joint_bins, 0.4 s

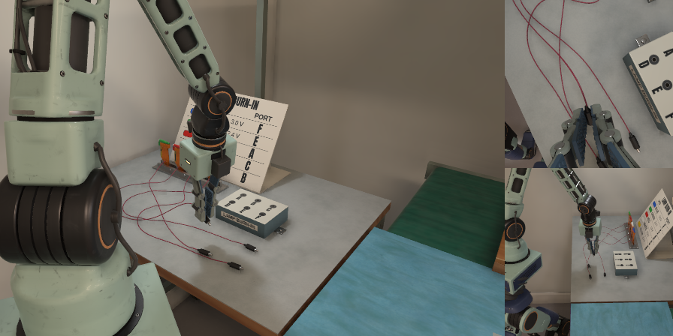R joints 24 16 -27 134 40 28 76, 315 -255 95, 24 0 -97, 31 -95 8, 10. Torso joints 282. Camera -408 -28 554, 82 -38 -43, -41 -91 2

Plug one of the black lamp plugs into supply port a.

190 145 153 112 217 160 33 0 128
